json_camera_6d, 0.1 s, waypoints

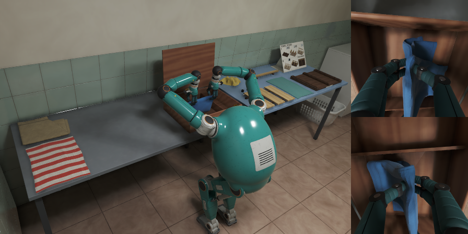R 273 -152 2083, -12 78 62, 53 58 -62, 5, tips 0 -11 145, 12 11 145, -12 10 146. L 109 -101 1985, -13 79 60, -54 -57 63, 4, tips 0 11 144, 12 -9 146, -12 -10 146. Base. Camera 1153, 8 -83 -55
{"right": {"position": [0.273, -0.152, 2.083], "rotation": [0.839, -0.250, 0.483, 0.530, 0.576, -0.622], "gripper": 0.005, "thumb": [0.000, -0.011, 0.145], "index": [0.012, 0.011, 0.145], "middle": [-0.012, 0.010, 0.146]}, "left": {"position": [0.109, -0.101, 1.985], "rotation": [-0.834, 0.243, -0.496, -0.537, -0.566, 0.626], "gripper": 0.004, "thumb": [0.000, 0.011, 0.144], "index": [0.012, -0.009, 0.146], "middle": [-0.012, -0.010, 0.146]}, "base": [0.000, 0.000, 0.000]}

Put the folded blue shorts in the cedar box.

{"right": {"position": [0.276, -0.145, 2.082], "rotation": [0.839, -0.250, 0.484, 0.531, 0.570, -0.627], "gripper": 0.000, "thumb": [0.000, 0.014, 0.131], "index": [0.012, -0.006, 0.137], "middle": [-0.012, -0.009, 0.137]}, "left": {"position": [0.113, -0.093, 1.983], "rotation": [-0.834, 0.238, -0.498, -0.537, -0.555, 0.635], "gripper": 0.000, "thumb": [0.000, -0.013, 0.130], "index": [0.012, 0.010, 0.137], "middle": [-0.012, 0.009, 0.136]}, "base": [0.000, 0.000, 0.000]}
